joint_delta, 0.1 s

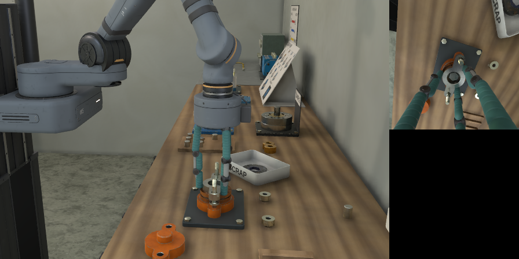R joints -4 35 35 114 -10 35 -9, 510 -166 915, 0 0 -100, 51 86 -1, 58. Torso joints 803. Base. Camera 549 -1054 1295, -9 96 -28, 100 10 0

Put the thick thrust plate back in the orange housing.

R501500499500500501499491 B500500500
